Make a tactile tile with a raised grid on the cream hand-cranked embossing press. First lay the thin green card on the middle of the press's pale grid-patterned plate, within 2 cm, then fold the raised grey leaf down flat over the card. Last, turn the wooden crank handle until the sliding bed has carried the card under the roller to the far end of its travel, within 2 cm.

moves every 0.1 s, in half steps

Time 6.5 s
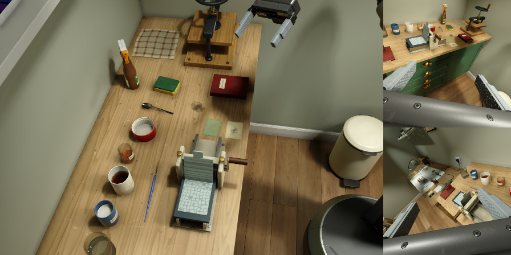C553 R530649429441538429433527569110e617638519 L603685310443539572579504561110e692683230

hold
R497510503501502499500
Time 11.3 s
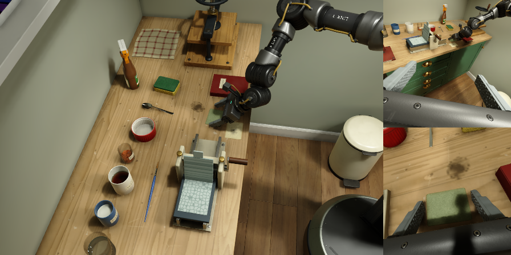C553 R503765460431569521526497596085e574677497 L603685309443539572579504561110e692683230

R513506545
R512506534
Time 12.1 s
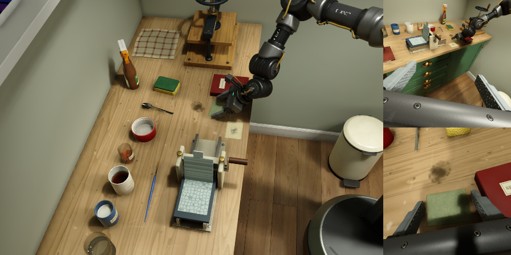C553 R505765469431569521527497596085e577672501 L603685310443539572579504561110e692683230

hold
hold
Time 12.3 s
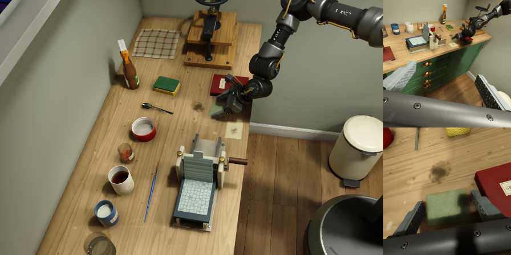C553 R505765469431569521527497596085e577672501 L603685309443539572579504561110e692683230

hold
R497498503
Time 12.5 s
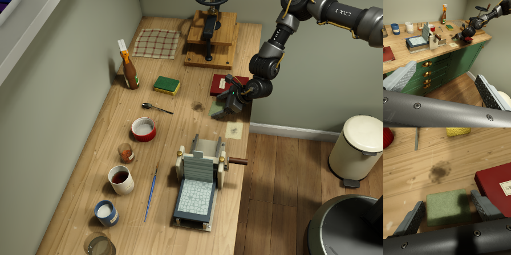C553 R505765469431569521527497596085e577672501 L603685309443539572579504561110e692683230

R490490505500498497500
R472484507497494497500
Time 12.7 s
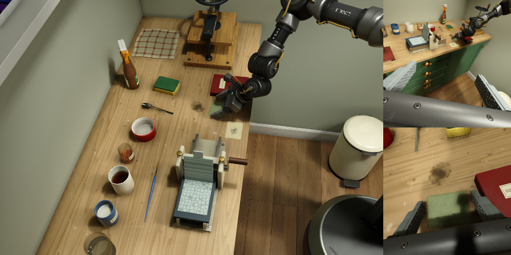C553 R504764470431570520526497597085e577672501 L603685310443539572579504561110e691683230

R456486506494492497460
R455496504494492497460
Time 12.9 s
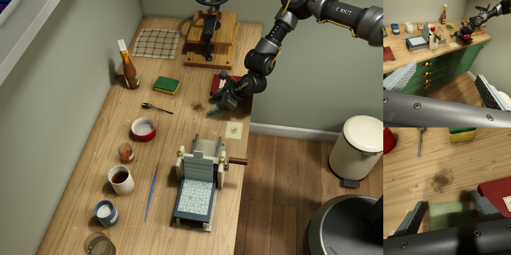C553 R499763471431571517523499597077e577671501 L603685310443539572579504561110e691683230

R463510504496492496460
R477516504499494499460
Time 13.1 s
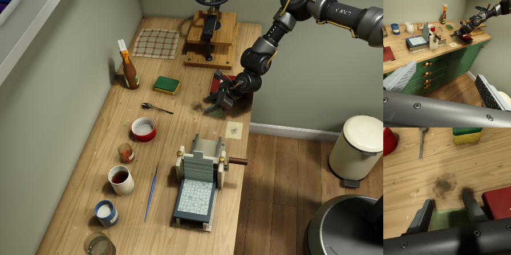C553 R496764471432572514520500598048e576671500 L603685310443539572579504561110e691683230

R489516500499498499461
R499510499
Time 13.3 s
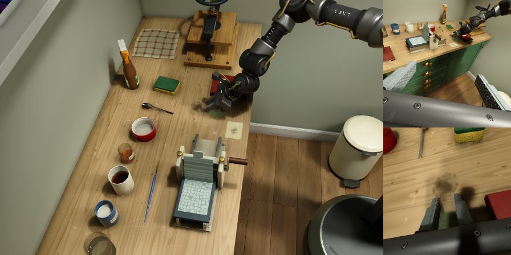C553 R495765471432572514520500598019e576673500 L603685310443539572579504561110e691683230

R503504500
R508504500
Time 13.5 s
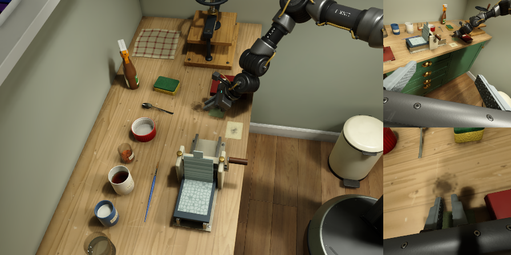C553 R495765471432572514520500598016e576673500 L603685310443539572579504561110e691683230

R514504497
R524504495
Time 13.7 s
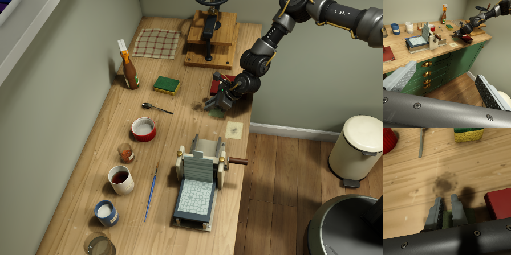C553 R496765471432572514520500598016e576673500 L603685310443539572579504561110e692683230

R531504493
R534504493
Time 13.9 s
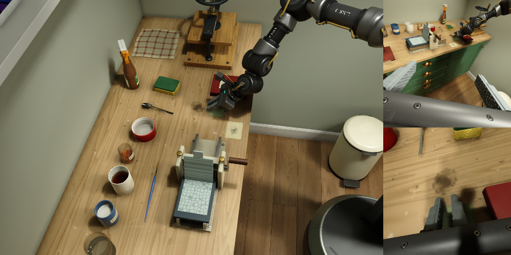C553 R499765470432572514520500598016e576672500 L603685310443539572579504561110e692683230

R534504493
R534504493
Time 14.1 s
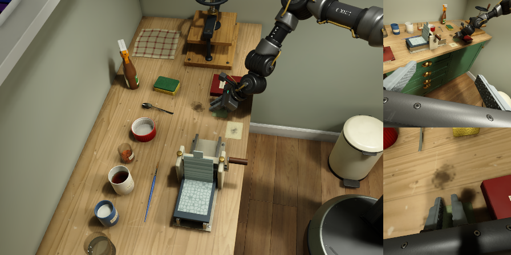C553 R502765469431571514520500598016e577671501 L603685310443539572579504561110e691683230

R532504492
R531504493
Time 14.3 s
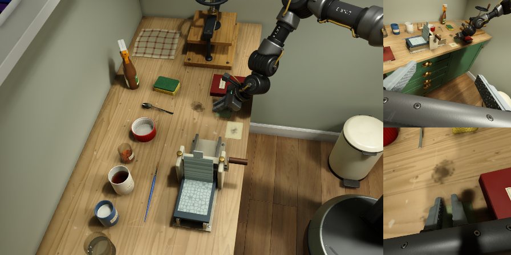C553 R505765469432572514520500598016e577670502 L603685310443539572579504561110e691683230

R530504495
R530504495
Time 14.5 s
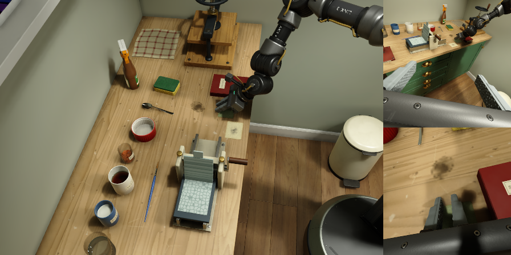C553 R507765468432572514520500598016e578670502 L603685310443539572579504561110e691683230

R530504495
R529504492
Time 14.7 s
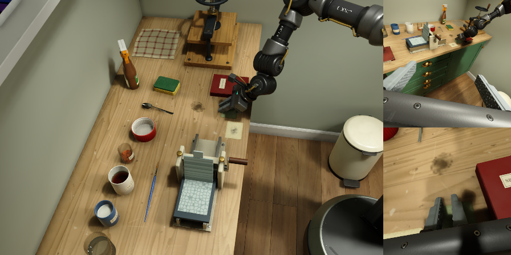C553 R510765468432572514520500598016e578669503 L603685310443539572579504561110e691683230

R528504493
R530504495
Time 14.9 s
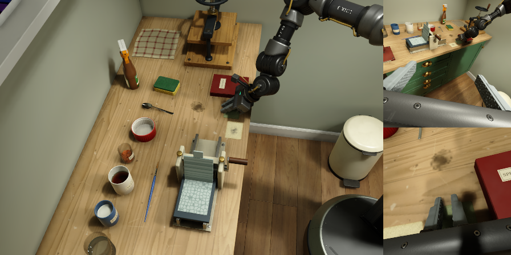C553 R513765467432572514520500598016e579669503 L603685310443539572579504561110e691683230

R530504495
R530504495
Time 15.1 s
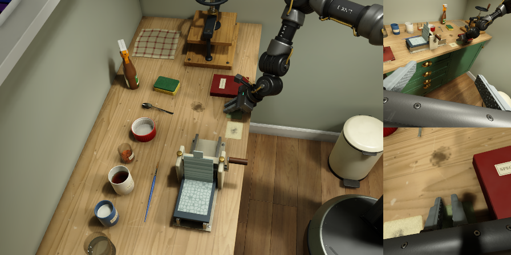C553 R516765466432572514520500598016e579668503 L603685310443539572579504561110e691683230

R530504495
R528504493
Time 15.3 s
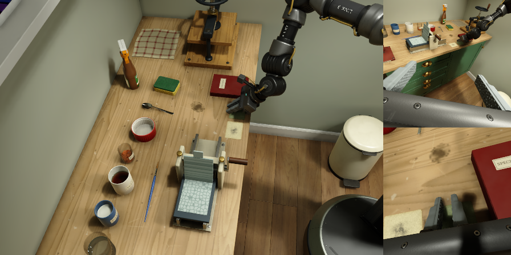C553 R518765466432572514520500598016e580668504 L603685310443539572579504561110e691683230

R528504493
R528504493
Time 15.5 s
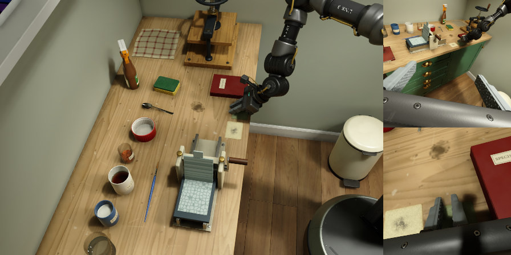C553 R521765465432572514520500598016e580667504 L603685310443539572579504561110e691683230

R527504495
R523504496
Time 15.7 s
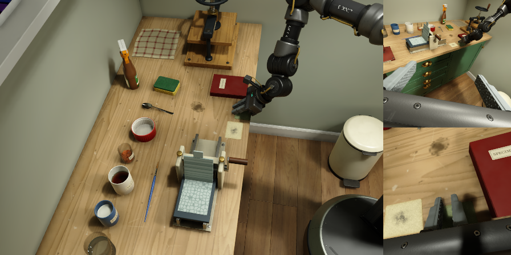C553 R523765465432572514520500598016e580667504 L603685310443539572579504561110e691683230

R520504497
R516504498
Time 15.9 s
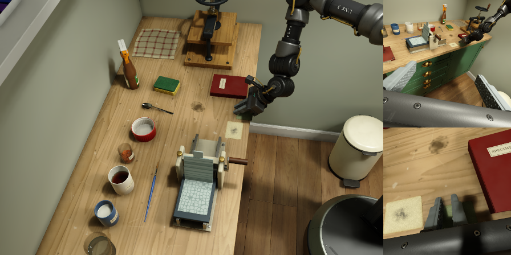C553 R525765464432572514520500598016e580667504 L603685310443539572579504561110e691683230

R514504497
R510504498
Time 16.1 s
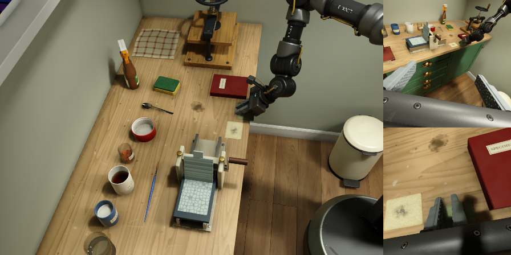C553 R526765464432572514520500598016e581667504 L603685310443539572579504561110e691683230

R507502498
R508494500500500500500
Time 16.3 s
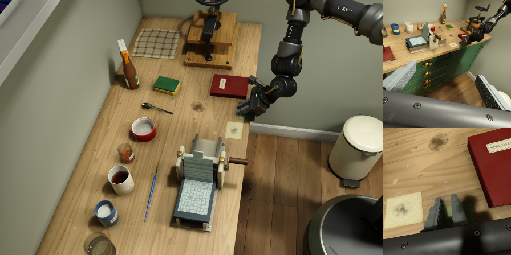C553 R527765464432572514520500598016e581667504 L603685310443539572579504561110e691683230

R513486498500500500534
R527478495
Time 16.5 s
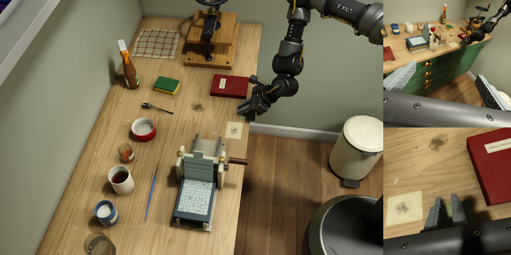C553 R528764464432572514520500598016e581666505 L603685310443539572579504561110e691683230

R544480492500500500540
R556486487500500500540
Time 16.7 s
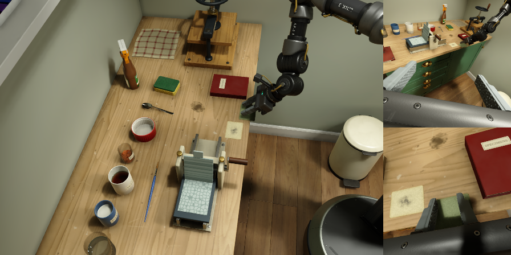C553 R533762463432572514520500598043e582664505 L603685310443539572579504561110e691683230

R555494488500500500540
R546500489500500500540
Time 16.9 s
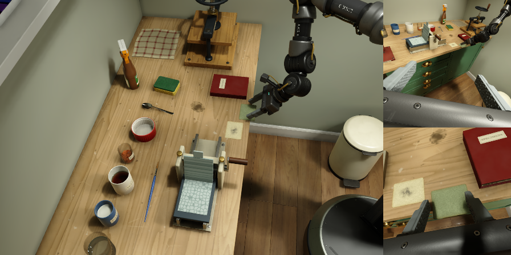C553 R539761462432572514520500598072e582665506 L603685310443539572579504561110e691683230

R534502493500500500527
R518502498
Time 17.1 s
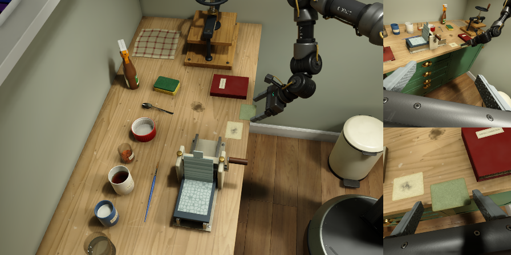C553 R542762461432572514520500598092e582667506 L603685310443539572579504561110e691683230

hold
hold
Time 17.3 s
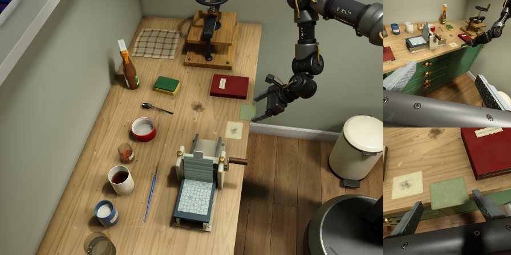C553 R542762461432572514520500598092e582668506 L603685310443539572579504561110e691683230

hold
R494508503
R492516506500500500497
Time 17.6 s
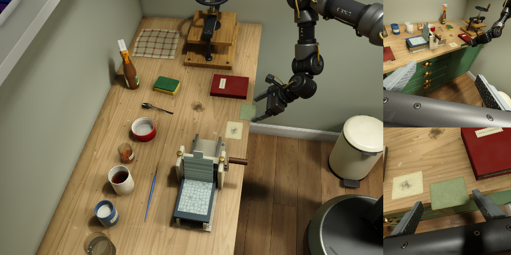C553 R542762461432572514520500598092e582668506 L603685310443539572579504561110e691683230

R493522507
R497520503
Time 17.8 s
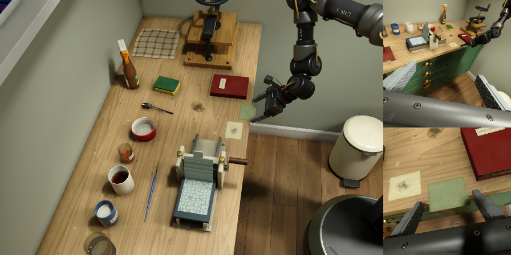C553 R541764462432572514520500598089e582669505 L603685310443539572579504561110e691683230

R500516503
R500508500
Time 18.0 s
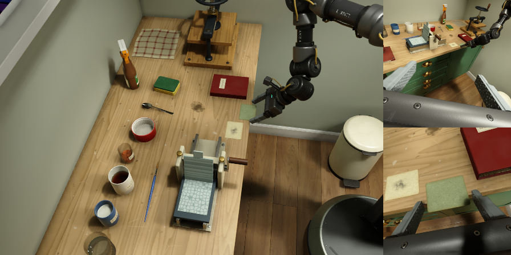C553 R541766462432572514520500598089e582670505 L603685310443539572579504561110e691683230

hold
hold
R500500500500500500495
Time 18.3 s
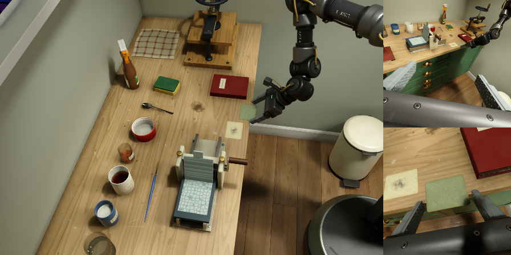C553 R541766462432572514520500598089e582671505 L603685310443539572579504561110e691683230

hold
hold
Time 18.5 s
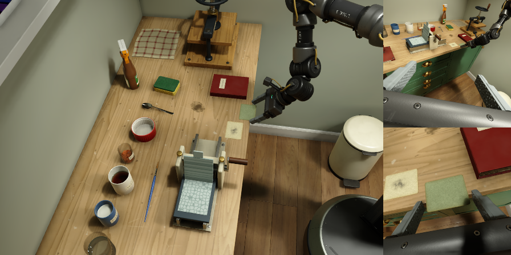C553 R541766462432572514520500598084e582671505 L603685310443539572579504561110e691683230

hold
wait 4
R500500500500500500495
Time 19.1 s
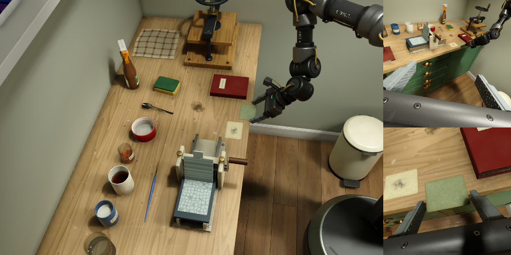C553 R541766462432572514520500598084e582671505 L603685310443539572579504561110e691683230

hold
hold
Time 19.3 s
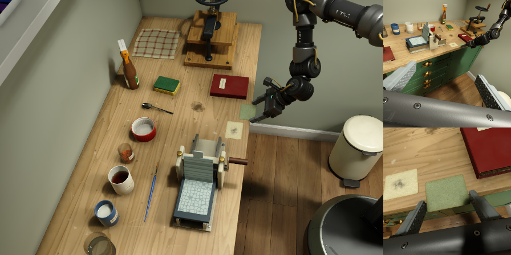C553 R541766462432572514520500598080e582671505 L603685310443539572579504561110e691683230

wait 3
R500484500
R497470497
